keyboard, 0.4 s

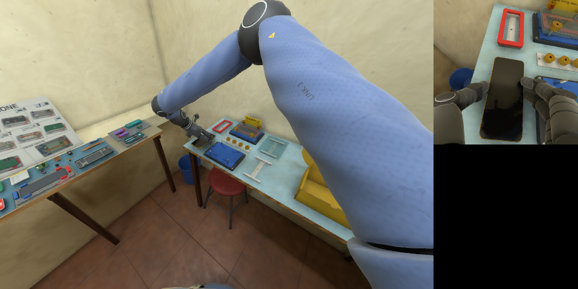R -82 548 713, 38 81 45, 83 -8 -56, 66, tips 0 -45 176, 15 39 177, -15 47 178. Base. Camera 581, 0 64 76, 100 0 0

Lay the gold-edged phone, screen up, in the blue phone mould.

> a1 r4 x16
